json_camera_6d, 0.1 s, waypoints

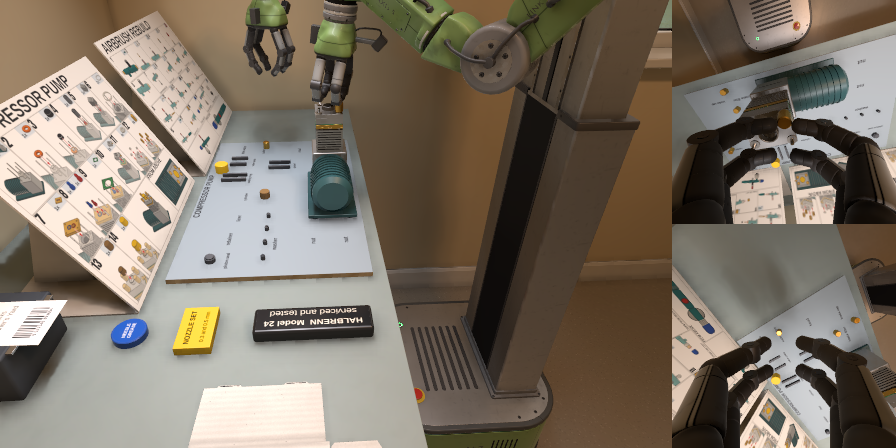R -157 -376 1062, 1 84 55, 89 24 -38, 26, tips 18 -21 147, 18 21 147, -18 21 147, -18 -21 147. L -11 -239 866, -11 82 57, -23 53 -81, 13, tips 18 15 131, 18 -15 131, -18 -15 131, -18 15 131. Base. Camera 1278, 0 -84 -55
{"right": {"position": [-0.157, -0.376, 1.062], "rotation": [0.449, -0.492, 0.746, 0.894, 0.242, -0.378], "gripper": 0.026, "thumb": [0.018, -0.021, 0.147], "index": [0.018, 0.021, 0.147], "middle": [-0.018, 0.021, 0.147], "ring": [-0.018, -0.021, 0.147]}, "left": {"position": [-0.011, -0.239, 0.866], "rotation": [0.967, 0.222, -0.125, -0.227, 0.534, -0.815], "gripper": 0.013, "thumb": [0.018, 0.015, 0.131], "index": [0.018, -0.015, 0.131], "middle": [-0.018, -0.015, 0.131], "ring": [-0.018, 0.015, 0.131]}, "base": [0.000, 0.000, 0.000]}

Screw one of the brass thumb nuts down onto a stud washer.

{"right": {"position": [-0.157, -0.376, 1.063], "rotation": [0.449, -0.496, 0.743, 0.893, 0.246, -0.376], "gripper": 0.026, "thumb": [0.018, -0.021, 0.146], "index": [0.018, 0.022, 0.147], "middle": [-0.018, 0.022, 0.147], "ring": [-0.018, -0.021, 0.146]}, "left": {"position": [-0.011, -0.234, 0.858], "rotation": [0.946, -0.070, 0.318, 0.307, 0.519, -0.798], "gripper": 0.014, "thumb": [0.018, 0.015, 0.131], "index": [0.018, -0.015, 0.131], "middle": [-0.018, -0.015, 0.131], "ring": [-0.018, 0.015, 0.131]}, "base": [0.000, 0.000, 0.000]}
